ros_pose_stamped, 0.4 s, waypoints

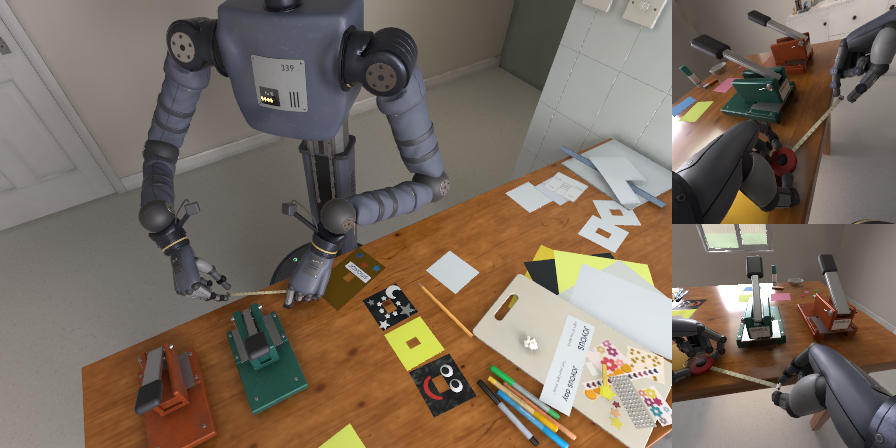R 466 -45 16, -19 56 -81, 94 33 0, 5, tips 16 33 125, 15 62 126, 7 45 63, -10 42 56, -22 42 51. L 411 110 -4, -3 -30 -95, -100 6 2, 22, tips 17 -21 106, 17 -72 107, 7 -45 63, -10 -43 56, -22 -41 51. Camera 819 392 766, -61 -25 -75, -32 95 -6
right_pose: {position: {x: 0.4658, y: -0.0452, z: 0.0164}, orientation: {x: -0.551, y: -0.775, z: -0.179, w: 0.253}}
right_gripper: {position: 0.0052}
right_thumb: {thumb_x: 0.0157, thumb_y: 0.0334, thumb_z: 0.1248}
right_index: {index_x: 0.0152, index_y: 0.0622, index_z: 0.1260}
right_middle: {middle_x: 0.0066, middle_y: 0.0450, middle_z: 0.0628}
right_ring: {ring_x: -0.0104, ring_y: 0.0425, ring_z: 0.0560}
right_little: {little_x: -0.0220, little_y: 0.0421, little_z: 0.0509}
left_pose: {position: {x: 0.4110, y: 0.1099, z: -0.0041}, orientation: {x: 0.679, y: -0.718, z: 0.099, w: 0.117}}
left_gripper: {position: 0.0220}
left_thumb: {thumb_x: 0.0169, thumb_y: -0.0215, thumb_z: 0.1064}
left_index: {index_x: 0.0172, index_y: -0.0720, index_z: 0.1072}
left_middle: {middle_x: 0.0065, middle_y: -0.0449, middle_z: 0.0627}
left_ring: {ring_x: -0.0100, ring_y: -0.0431, ring_z: 0.0557}
left_little: {little_x: -0.0218, little_y: -0.0415, little_z: 0.0511}

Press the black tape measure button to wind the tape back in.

right_pose: {position: {x: 0.4510, y: -0.0042, z: 0.0424}, orientation: {x: -0.555, y: -0.764, z: -0.166, w: 0.284}}
right_gripper: {position: 0.0000}
right_thumb: {thumb_x: 0.0147, thumb_y: 0.0393, thumb_z: 0.1248}
right_index: {index_x: 0.0162, index_y: 0.0556, index_z: 0.1259}
right_middle: {middle_x: 0.0066, middle_y: 0.0440, middle_z: 0.0748}
right_ring: {ring_x: -0.0104, ring_y: 0.0405, ring_z: 0.0660}
right_little: {little_x: -0.0210, little_y: 0.0391, little_z: 0.0599}
left_pose: {position: {x: 0.4110, y: 0.1099, z: -0.0045}, orientation: {x: 0.679, y: -0.717, z: 0.100, w: 0.118}}
left_gripper: {position: 0.0070}
left_thumb: {thumb_x: 0.0182, thumb_y: -0.0336, thumb_z: 0.1031}
left_index: {index_x: 0.0188, index_y: -0.0598, index_z: 0.1028}
left_middle: {middle_x: 0.0065, middle_y: -0.0449, middle_z: 0.0626}
left_ring: {ring_x: -0.0102, ring_y: -0.0429, ring_z: 0.0556}
left_little: {little_x: -0.0212, little_y: -0.0407, little_z: 0.0519}
